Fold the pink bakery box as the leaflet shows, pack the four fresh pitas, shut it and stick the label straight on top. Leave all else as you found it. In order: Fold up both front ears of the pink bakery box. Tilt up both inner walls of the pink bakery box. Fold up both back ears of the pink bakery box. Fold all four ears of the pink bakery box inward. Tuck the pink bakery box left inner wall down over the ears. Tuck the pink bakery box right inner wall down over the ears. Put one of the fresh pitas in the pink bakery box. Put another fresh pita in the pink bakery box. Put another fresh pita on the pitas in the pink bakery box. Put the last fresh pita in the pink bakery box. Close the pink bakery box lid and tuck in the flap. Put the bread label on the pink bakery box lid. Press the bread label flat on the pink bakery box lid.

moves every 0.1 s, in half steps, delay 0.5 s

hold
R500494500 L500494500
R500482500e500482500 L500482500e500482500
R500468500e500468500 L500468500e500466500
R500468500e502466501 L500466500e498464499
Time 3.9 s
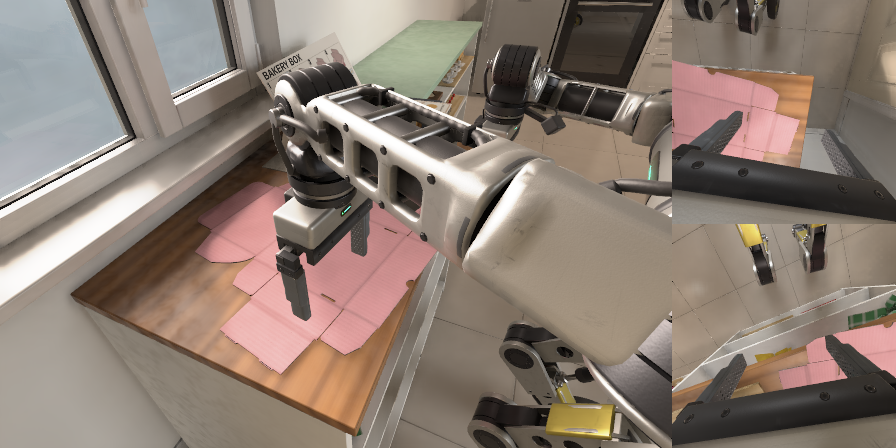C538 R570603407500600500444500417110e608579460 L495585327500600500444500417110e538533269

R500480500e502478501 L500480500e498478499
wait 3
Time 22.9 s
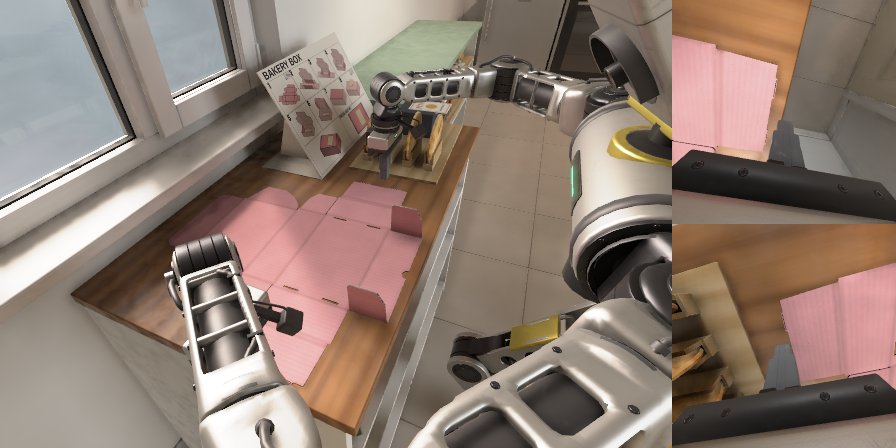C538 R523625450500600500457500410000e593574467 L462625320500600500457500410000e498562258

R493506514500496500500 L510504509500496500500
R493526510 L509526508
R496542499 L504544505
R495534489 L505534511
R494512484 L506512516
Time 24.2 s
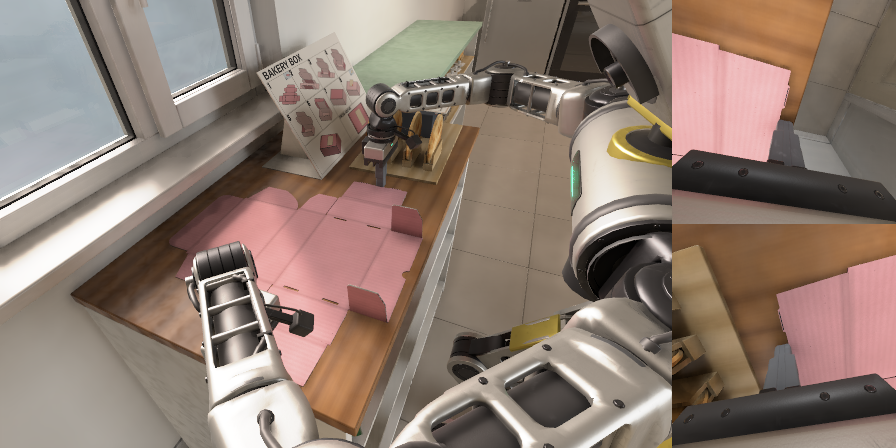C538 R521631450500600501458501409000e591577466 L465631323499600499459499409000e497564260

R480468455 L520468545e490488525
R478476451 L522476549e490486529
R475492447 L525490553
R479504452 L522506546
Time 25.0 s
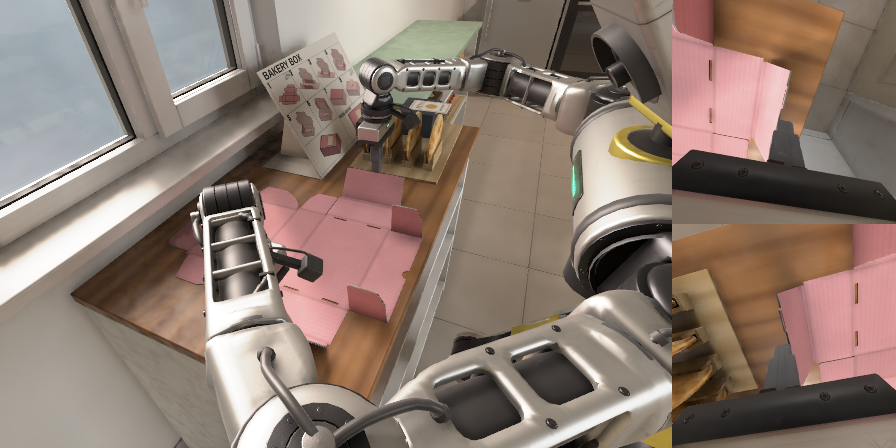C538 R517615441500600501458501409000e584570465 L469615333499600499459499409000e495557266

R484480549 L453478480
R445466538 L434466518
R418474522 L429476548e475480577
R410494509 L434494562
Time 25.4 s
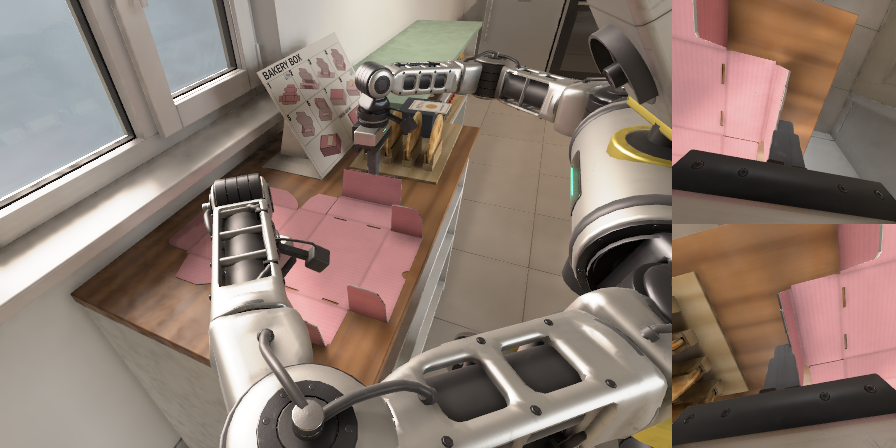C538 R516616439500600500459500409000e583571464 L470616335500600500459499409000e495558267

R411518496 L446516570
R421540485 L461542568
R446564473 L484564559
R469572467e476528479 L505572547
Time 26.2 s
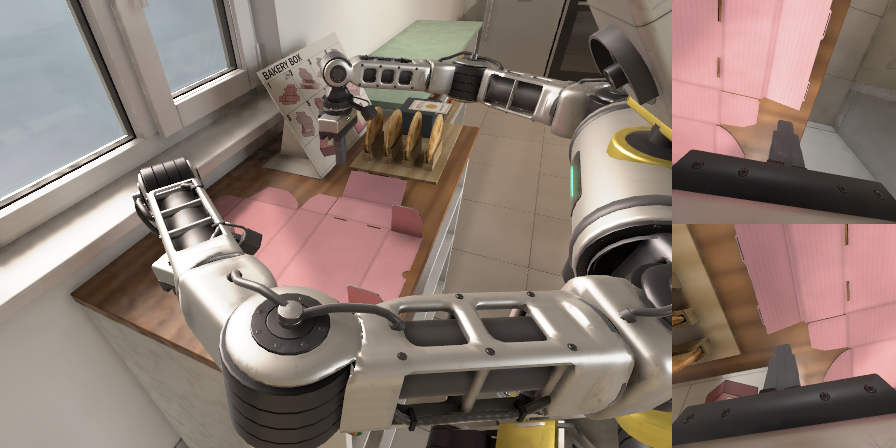C538 R495615449501600499459499409000e566570455 L448615344500600500459500409000e490558285

L500500500
hold
R498512499 L501514503
R498536496 L501538506
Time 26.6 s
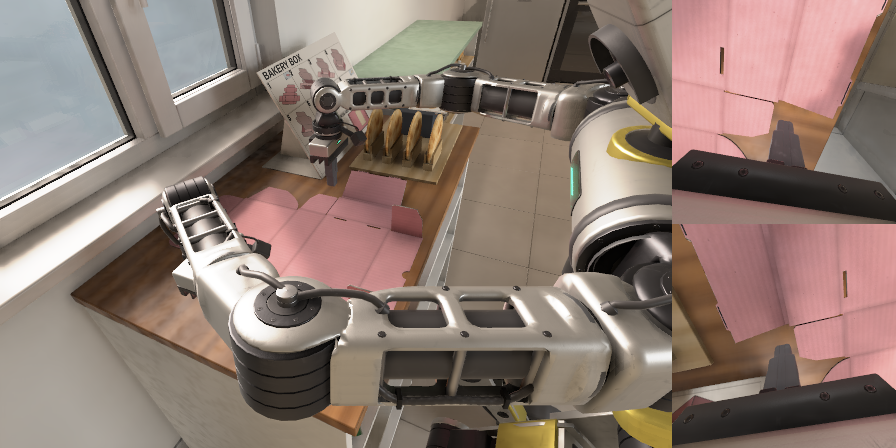C538 R491625444500600500459500409000e562573452 L449625350500600500459500409000e489563291

R495542489 L505542511
R492524483 L509524516
R494502484 L507502514
R497496491 L503496509
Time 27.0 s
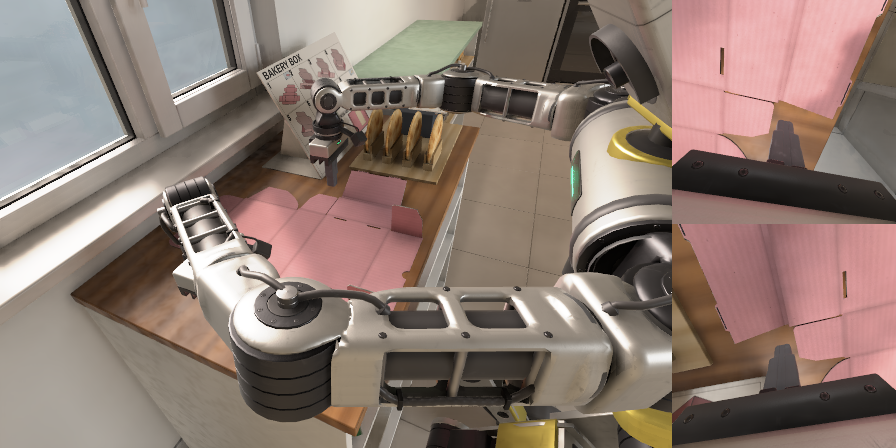C538 R491625444500600500459500409000e563573452 L449625350500600500459500409000e489563291

R496486492 L503496507
R495470489 L504496505
R492458483
R490452476
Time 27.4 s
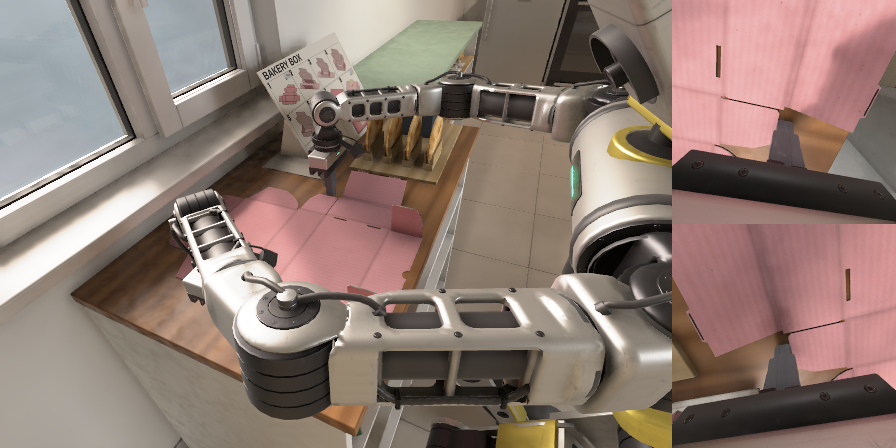C538 R490631442500600500459500409000e561576450 L450631352499600500459499409000e489566293

R485452468
R482456462
R480466455
R478474451
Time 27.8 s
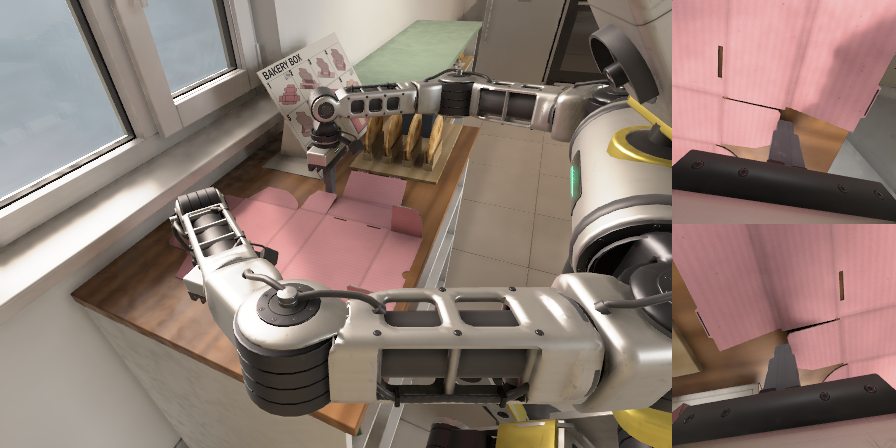C538 R489627441500600501458501409000e561575450 L450631352499600499459499409000e489566293

R476492450496498502500
R478518454493498503500
R478538451489500505500e488518485
R473532443483500508500e488518485
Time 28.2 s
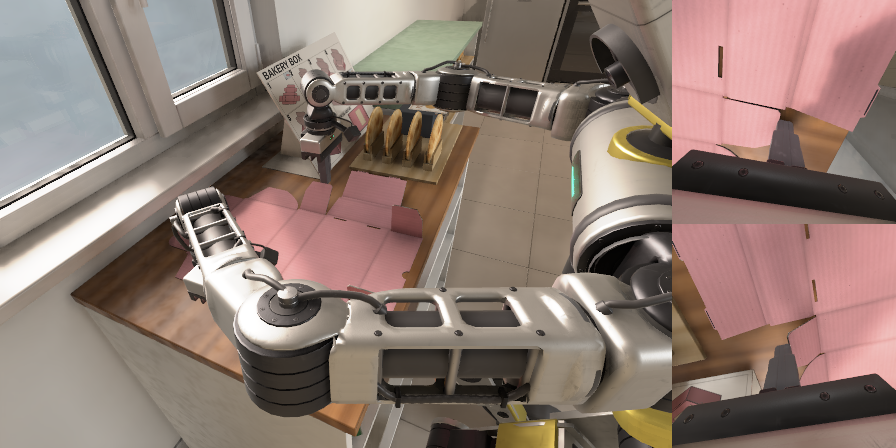C538 R487617436500600501459501409000e558571448 L450631352499600499459499409000e489565293

R474534439482500509500e487524484 L500498500
R475548447483500508500
R482552462488500507500
R490544479492500504500 L501500503
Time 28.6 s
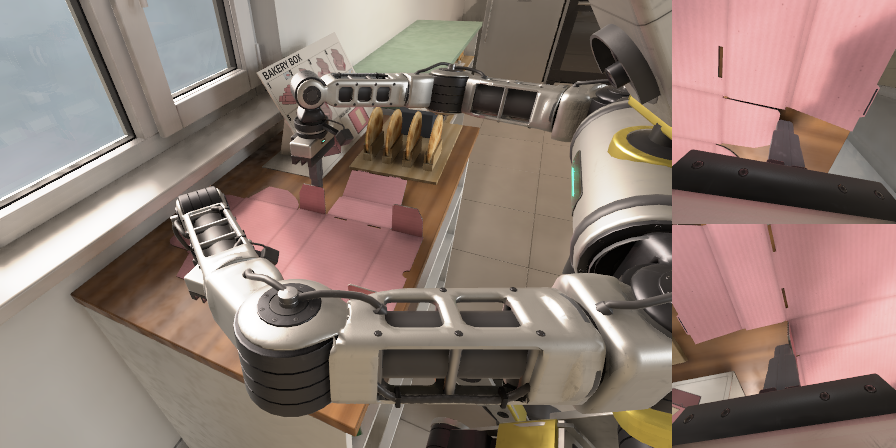C538 R482617426499600497459497409000e553570443 L450631353499600499459499409000e489566293

R496528492 L503490507
R498518499497500501500 L503476509
L507462514e501478506
L512454522e501470513
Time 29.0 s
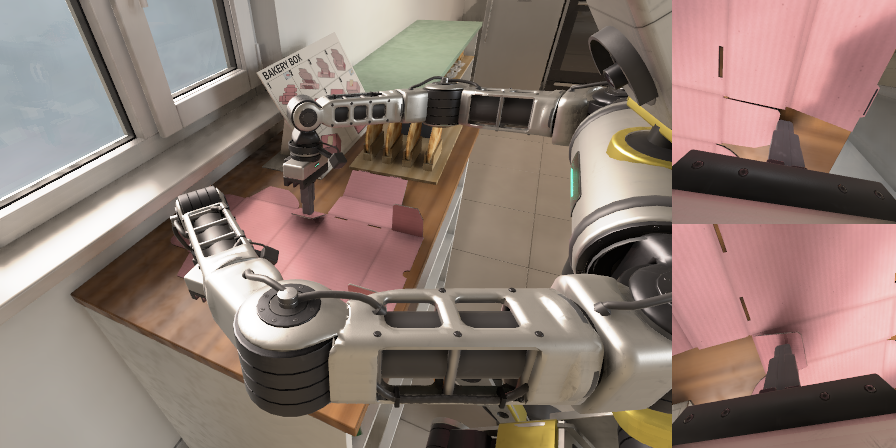C538 R477626414494599485459484410000e551575439 L450630353500600500459500409000e489566293

L515456532
L518462538
L520468545
L522476549
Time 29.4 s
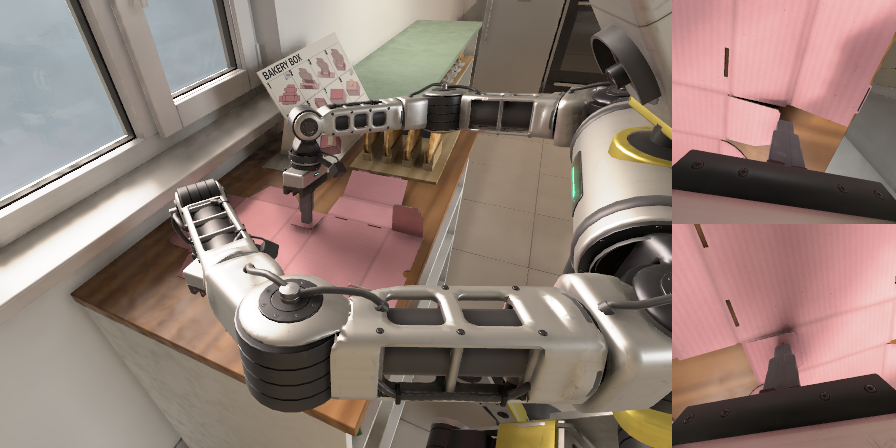C538 R477629413492598483460481411000e551578439 L450627353499600499459499409000e489565294

L523494552505502496500
L525520553509502494500
L524538555512500493500
L524546557514500493500
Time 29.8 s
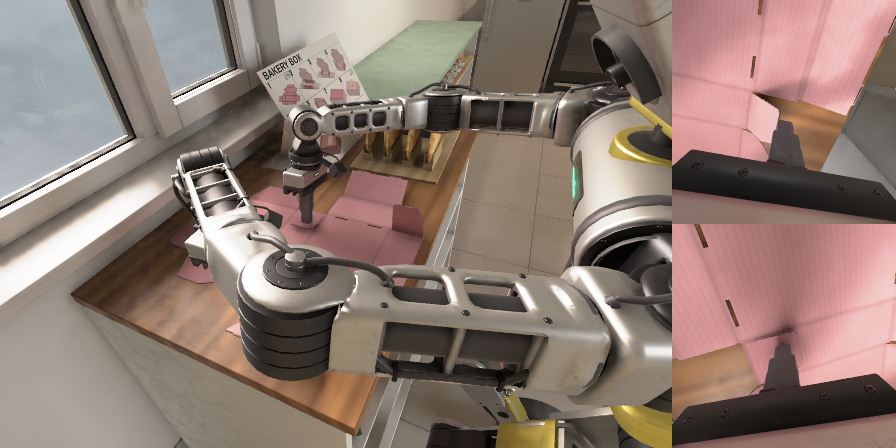C538 R477629413492598483460481411000e551578439 L453617359499600499459499409000e489559297

R498510499 L521550551517500492500
R500496500 L516552537514500493500e501530506
R502476504 L509544526511500495500e499522504
R505456511503500499500 L506534516508500496500e502518501
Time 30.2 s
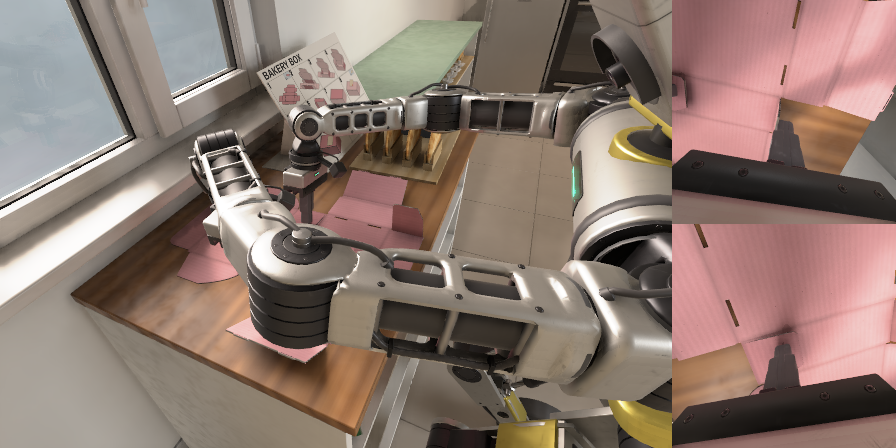C538 R477629413492598482460481411000e551578439 L458617370502600504459504409000e490559303

R506448516506500499500 L503510507
R505446513507500497500 L503484499500500500500
R504448512511500495500 L501458496496500502500
R505448511514500493500 L496432492492500504500
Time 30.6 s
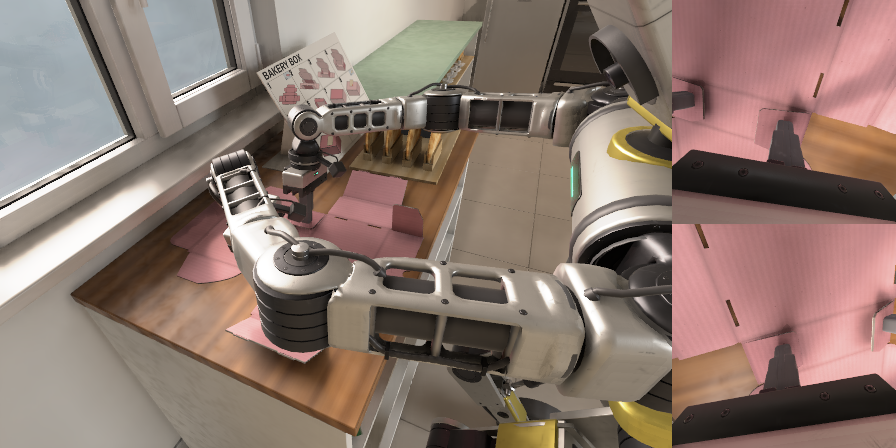C538 R477628413493598482460481410000e551578439 L462627379507599514459516410000e490566307

R513460495512500496500 L492426487489500505500
R529476464508500503500 L492432483487500505500
R539486442507500507500e518496524 L491444484495488504500
R542490434506502509500e515496520 L491458492512468496500e498480467
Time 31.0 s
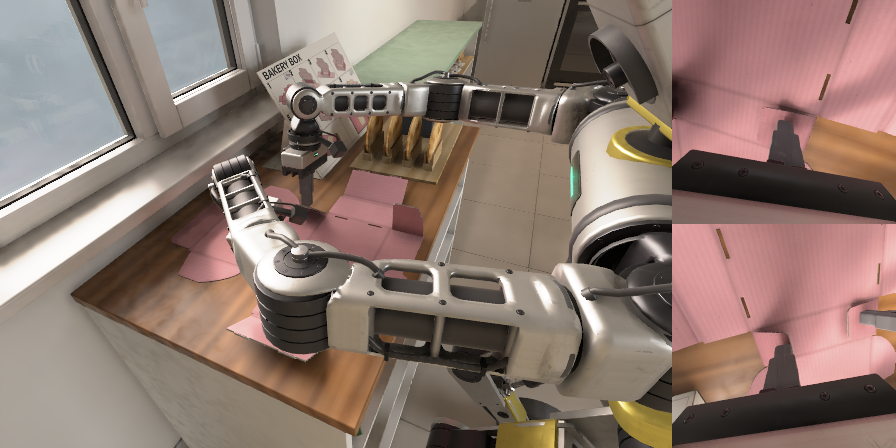C538 R478617416494599487459485410000e551573440 L463627381508598516459518410000e490567307

R541490431503502509500 L488472497528452487500e493494449
R541490431503500509500 L484478502533448484500
R541490431503500509500 L480484508534448482500
R542492434502500508500 L474492509535450477500
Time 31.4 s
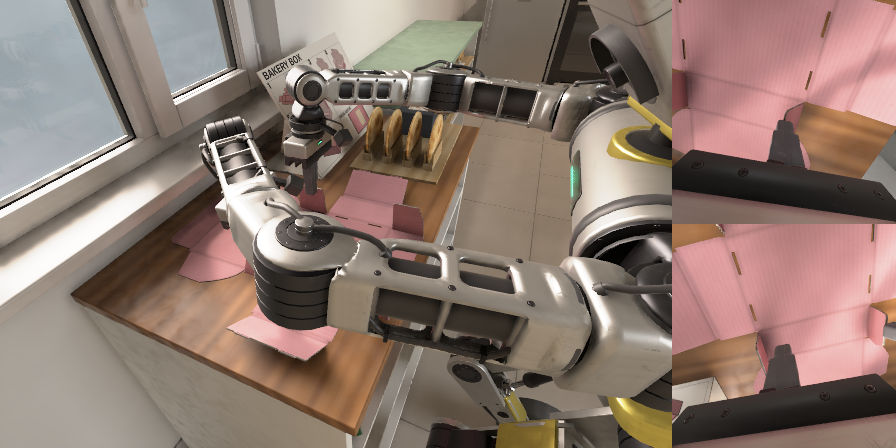C538 R482609411494600495459493409000e551568440 L461612378504600509460510409000e491559308

R544496435502500508500 L472498510534452475500
R545500434503502509500 L471502511532454471500
R546502435503502509500 L472504513531456468500
R545504436504500508500e483494479 L472504513532456466500
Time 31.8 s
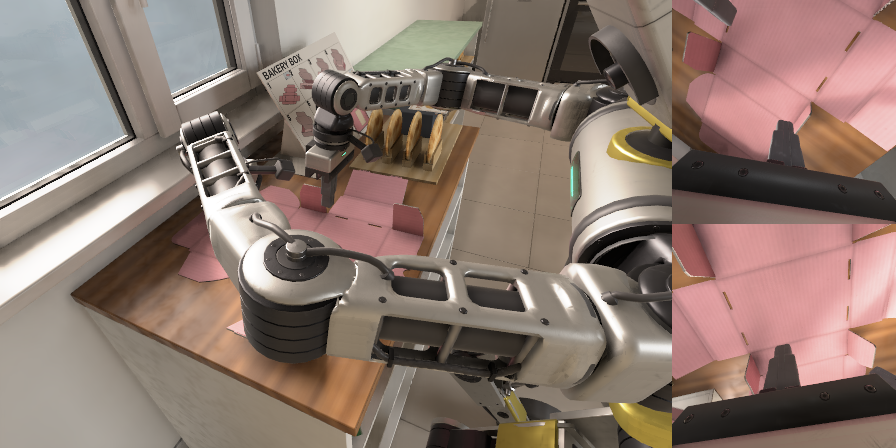C538 R491607397486599498459493409000e553568443 L458606378506595530494530405000e490558299

R546504435504500508500e481492475 L472506513532458464500
R546502435503500509500e478492468 L473510511531462461500
R548504436503500509500e475496462 L476516510531464458500
R545502436503500509500e474490456 L477516509530466455500
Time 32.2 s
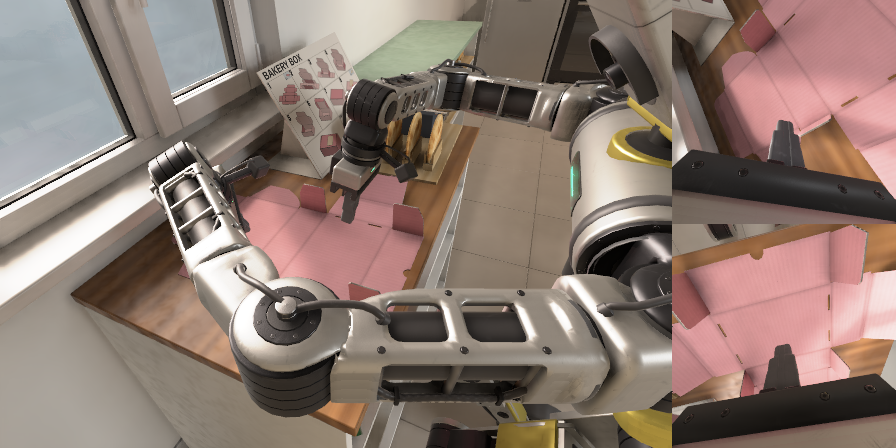C538 R501606383479598501459492409000e552568441 L452605380508584554534549420000e489564292

R544506435503502509500 L483522508530470452500e507546497
R540510433504502508500e473476440 L488526507531474451500e511550498
R528522434504500508500e473474436 L492528504531476451500
R507540440503500509500e478494437 L497532501529478450500e515568503
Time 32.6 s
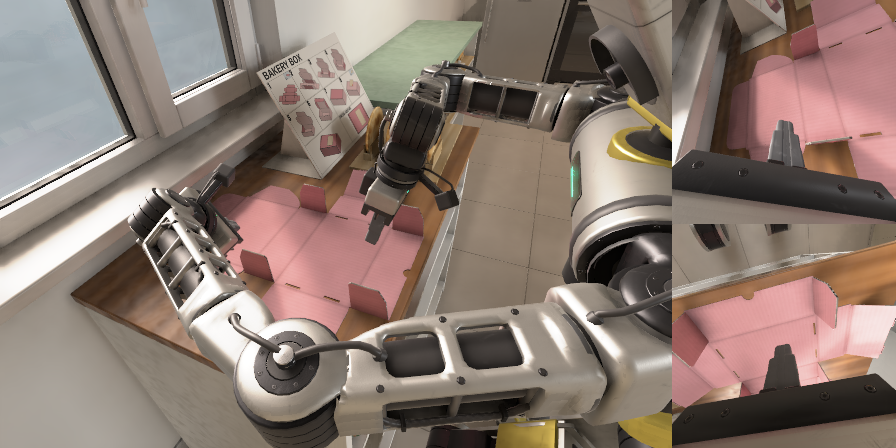C538 R511607369472596504459492409000e548566436 L446607382510565575569550448000e489572288

R491554446503500509500 L499530502527484453500e522570510
R482560452503500509500 L500532500522488464500e520560513
R482546466502500508500 L500526500513494477500e515538513
R490522486
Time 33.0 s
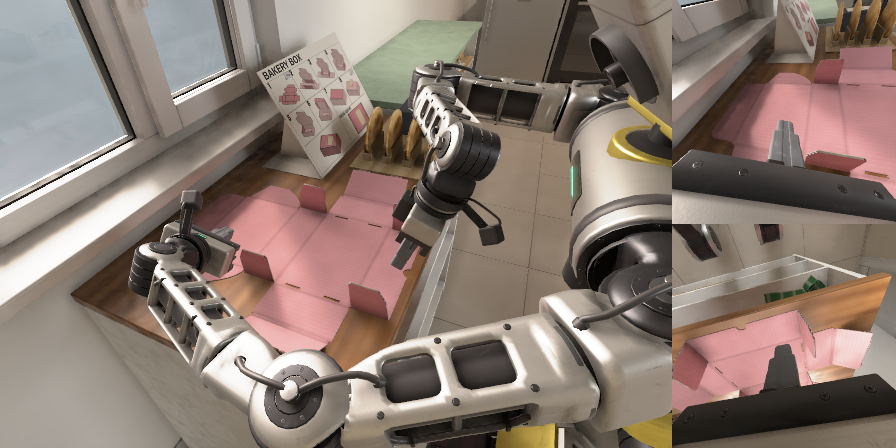C538 R520609355465594507459492409000e542563425 L443612384511543590592529475000e491582287

R498504496 L502502501501500498500
hold
hold
R495498511 L514496500
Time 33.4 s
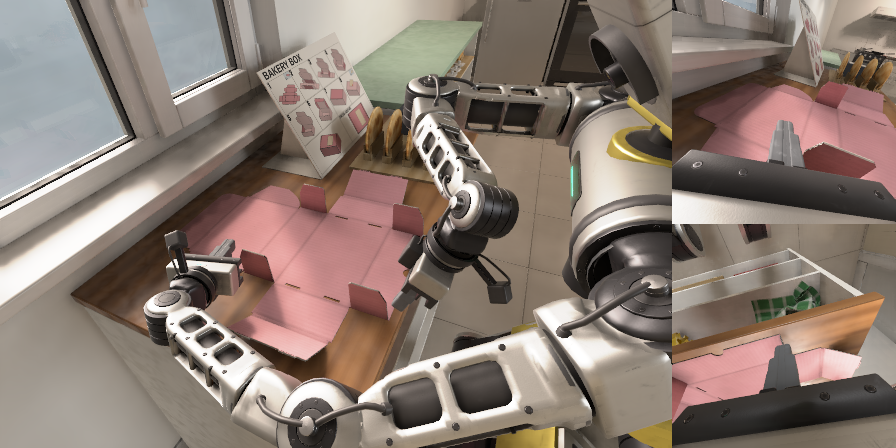C538 R518620344459591510459492409000e538564411 L443619384511522597599502489000e495596289

R490494522 L529492500500502500500
R485482522 L532486495500506500500
R480474515 L528478490500510500500
R470470516 L532474488500512500500
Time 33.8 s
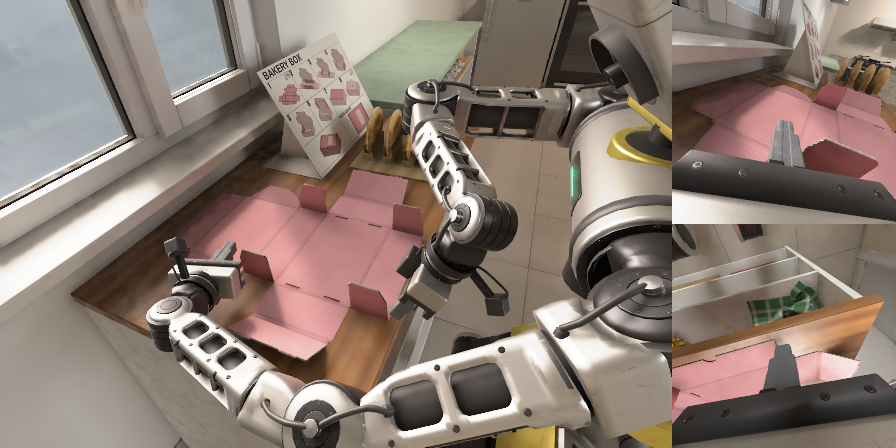C538 R518621342458590510459491409000e537565409 L443619384511521597599500489000e496598290

R462470518 L536476486500514500500
R457474521502502501500 L541480482498516499500
R454480522 L545484480498516499500
R453488524 L549490478500514500500
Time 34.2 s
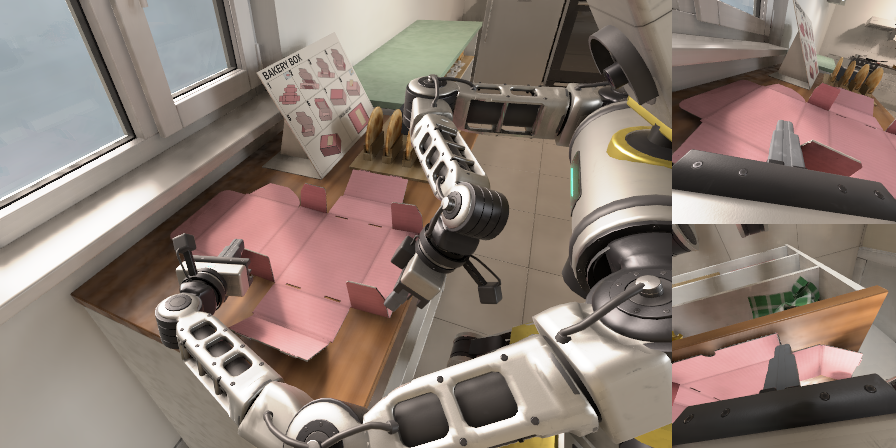C538 R516619346458590509460491409000e538565412 L448617383513521597599500486000e496599285

R451494522 L551496479500514500500
R453500524 L548504479498516499500
R457504521 L545510480498516499500
R460506519e503498509 L542516480498514499500
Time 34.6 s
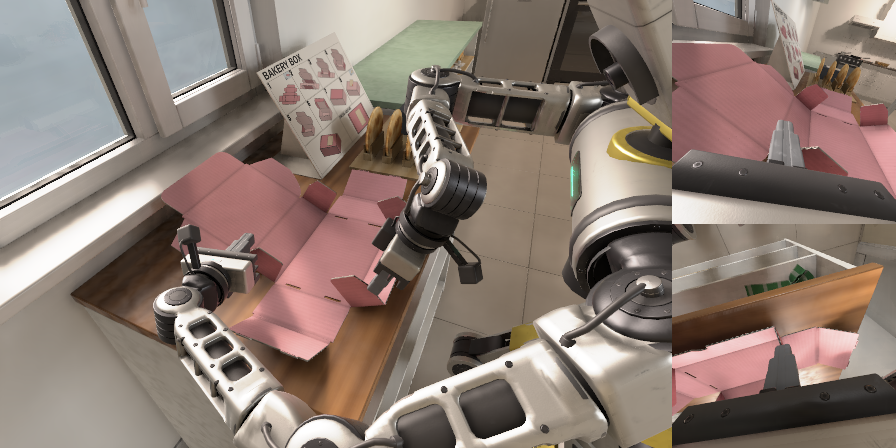C538 R508613349459590510459491409000e539562415 L455611380522521595597500477000e496597280

R463508519 L540518484498512499500
R467512516 L533522486500512500500
R473514515 L528522487500510500514e505502489
R482516509 L524516490498506499507
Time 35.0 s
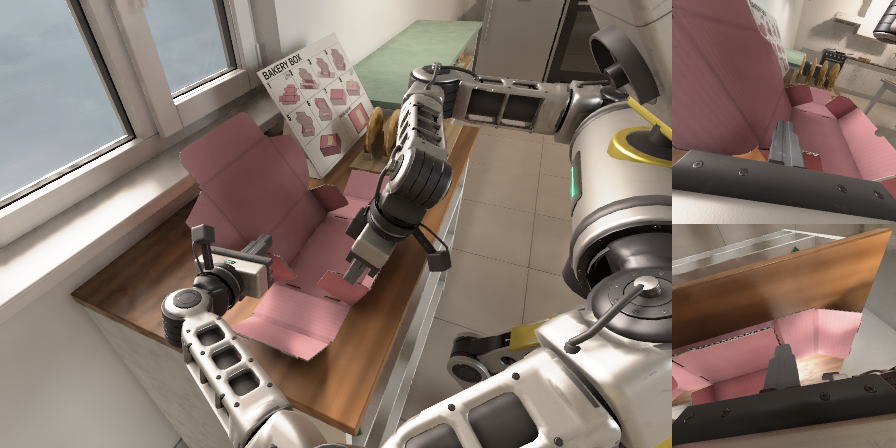C538 R499611353458590510459491409000e540562418 L465609376532521593595501468000e498597274

R491518506 L527510489498502499516
R499516502 L538506482
L548510475500500500505
L543508479
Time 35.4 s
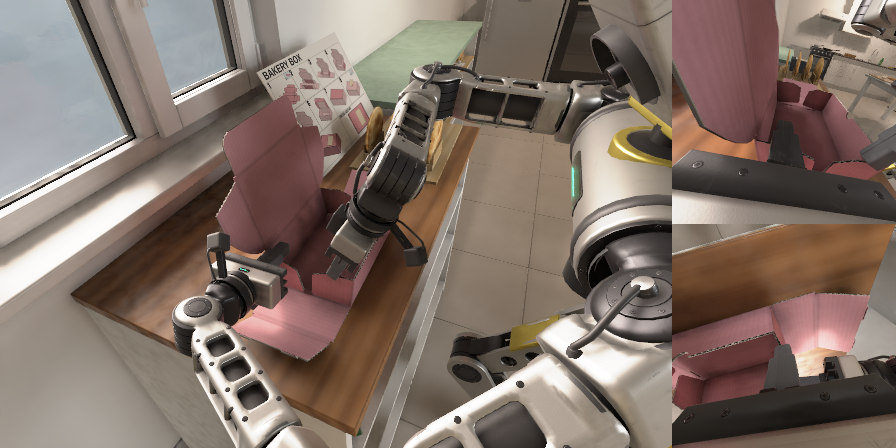C538 R493612356458590510459491409000e540562419 L472611373539520590592501460000e500598271

L532510485
L516514494
L504516498
L500516500
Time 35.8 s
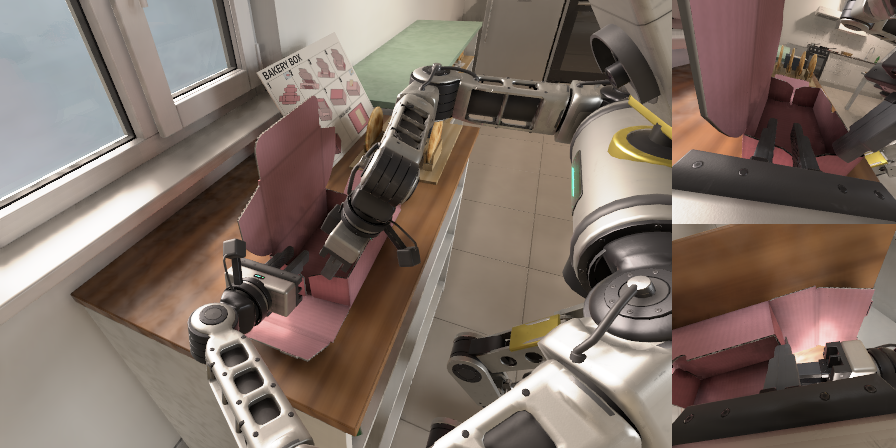C538 R491613357457590510459491409000e540562419 L479613370540521589591500459027e502598266

hold
hold
R520484531502500497514
R538456565503500495528
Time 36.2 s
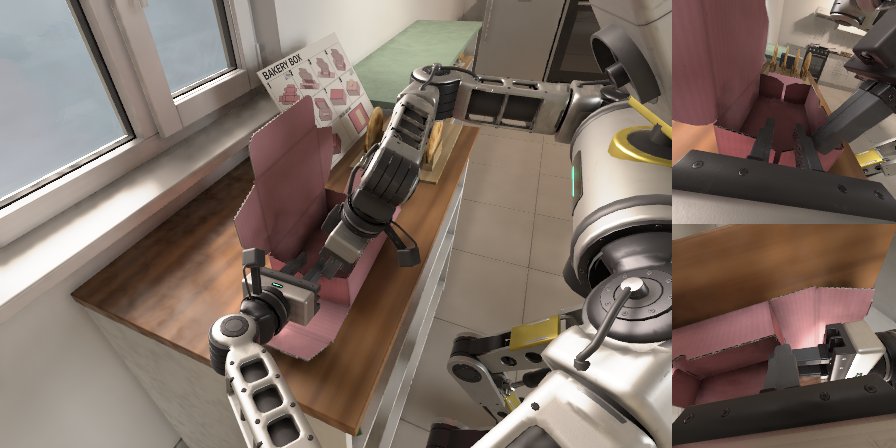C538 R491613357457590510459491409000e540562419 L485614367540520589591501459026e505598260

R544456595504500498500
R543482611505500496514e555486593
R541496622505500496500e568494596
R541496622505500496514e579498597
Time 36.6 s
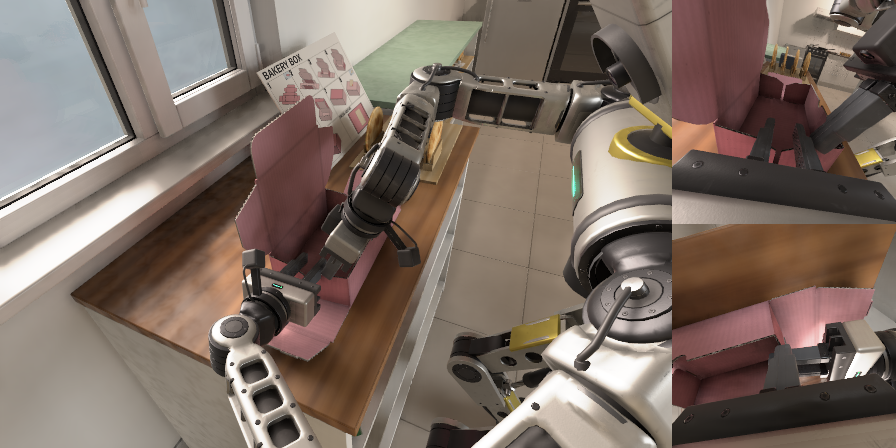C538 R491613357457590510459491409000e540562419 L485614367540520589591501459026e505598260

R541496622e588500588
R539502621504500498514e595506581
R531526615505500496500e587520564
R514552601505500496500e572526546
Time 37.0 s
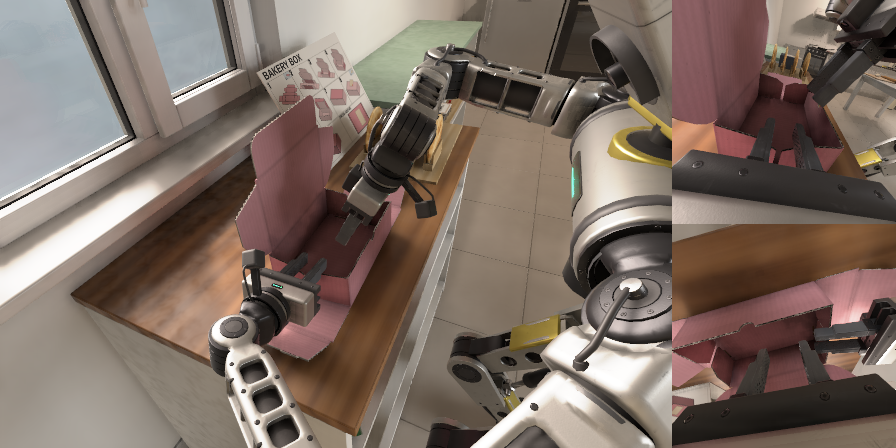C538 R501606378459590513459495409042e548559435 L485614367540520589591501459026e505599260

R491568567504500498500e536530522
R474572531503500499480
R468568505
R469554496500500500460
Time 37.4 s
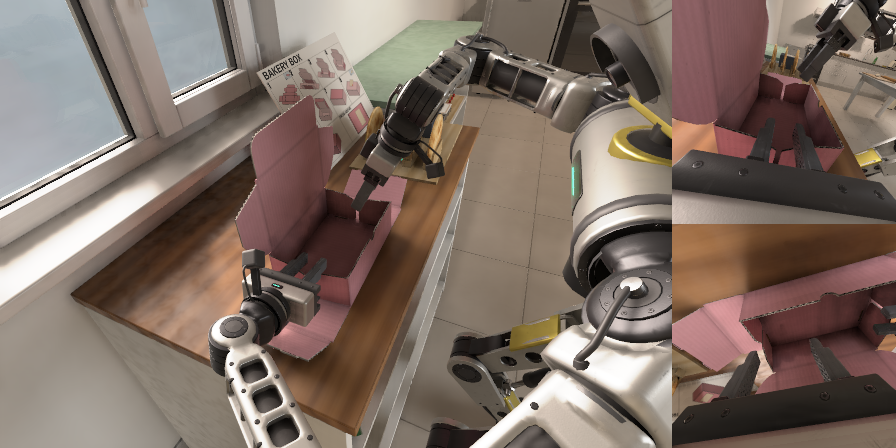C538 R509606404460590515460497409070e567559455 L485614367540520589591501459026e505598260

R482532495500500500460
R494510498500500500479
hold
L498510499
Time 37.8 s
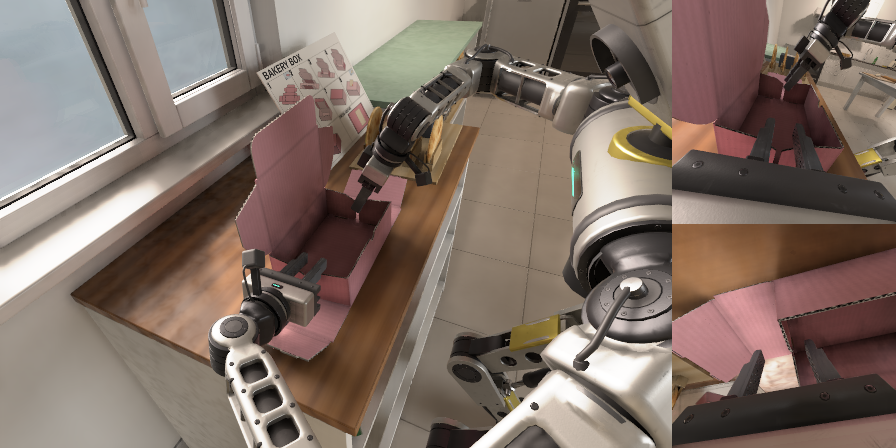C538 R506620416461591517460500408050e576566461 L485614367540520589591501459026e505599260

L497494493
L495474487497502505497
L488462478494502527500
L480468469490504551491
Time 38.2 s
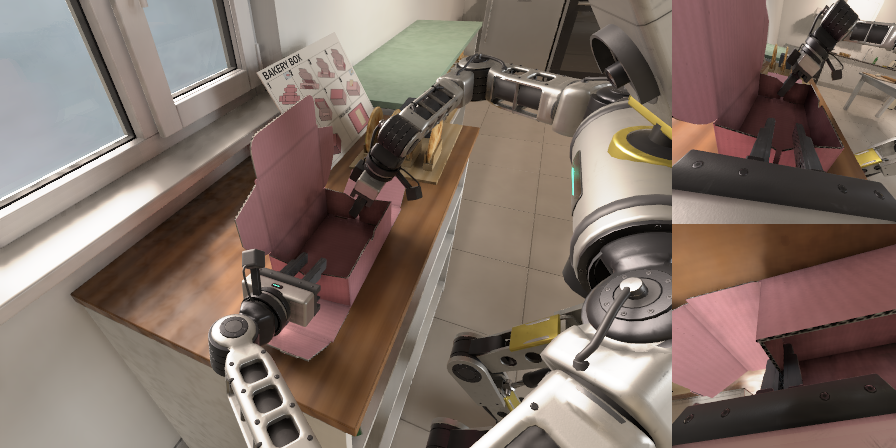C538 R503626415461591517460500408002e573569459 L485614367540520589591501459026e505598260

L475480462485508562500
L475488459484510564494
L474494456482514563500
L473498455480518561497e500458483
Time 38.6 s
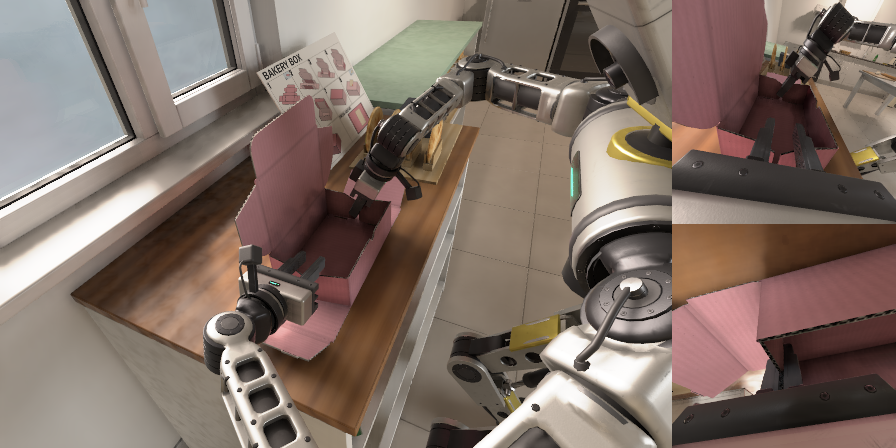C538 R503626415461591517460500408003e573569459 L484611365540523589591503458023e505597259

L474498456478520558500e498462489
L474498456476524556493
L474498456473526554500
L474500456471528553500
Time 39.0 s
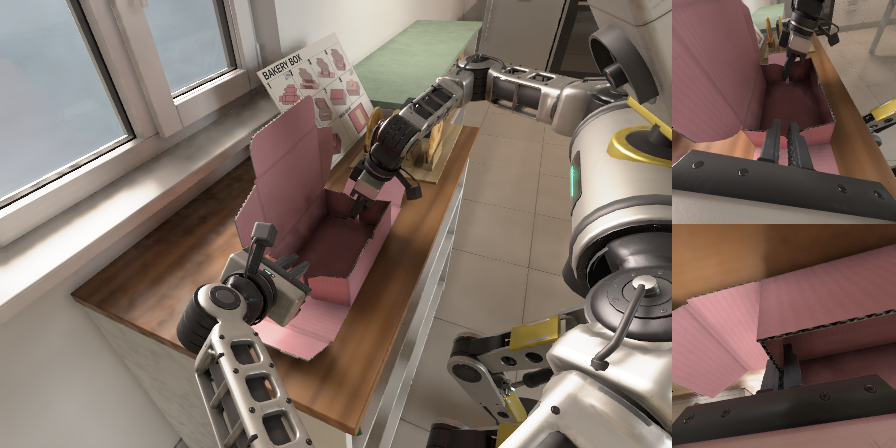C538 R503626415461591517460500408003e573569459 L479607357529549582579537451011e505588253

L474504456469532549500
L474508456469534546500
L475512459465534544500
L478518458464536543500
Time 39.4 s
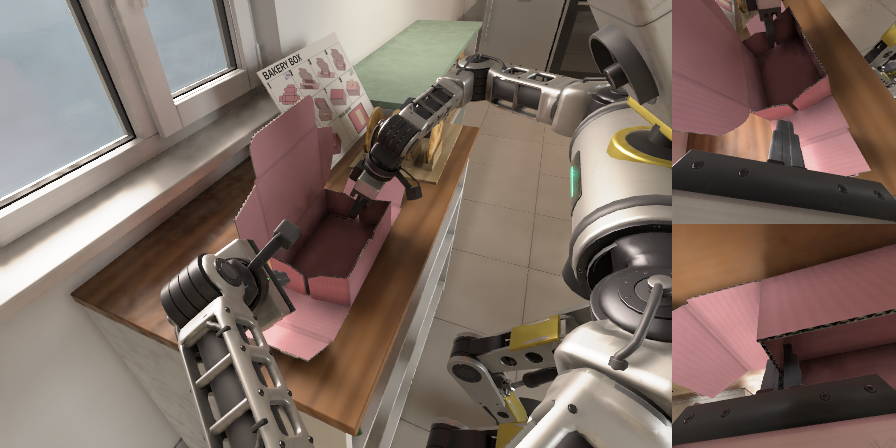C538 R503626415461591517460500408003e573569459 L474606347515571568548555432000e505580250

L481524460461538539500
L482528462459538535500
L483532464457540531500
L486530467459538525500
